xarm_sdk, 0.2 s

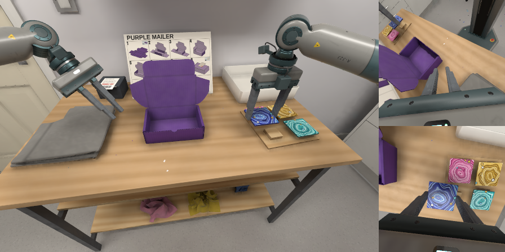R 546 -339 101, 0 0 -100, 1 -100 0, 89. L 598 163 130, -23 -53 -81, -73 65 -22, 25. Base. Camera 137 -13 459, 73 -11 -67, -16 -99 0
right.set_servo_cartesian([545.6, -338.5, 101.3, 180.0, 0.2, 0.4])
right.set_gripper_position(590)
left.set_servo_cartesian([598.4, 163.3, 129.6, -165.0, -32.6, -140.0])
left.set_gripper_position(163)
base.move(0.0, 0.0, 0.0)

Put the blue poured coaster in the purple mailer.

right.set_servo_cartesian([575.6, -271.4, 106.2, 180.1, 0.1, -0.2])
right.set_gripper_position(525)
left.set_servo_cartesian([598.4, 163.1, 129.6, -165.0, -32.6, -140.0])
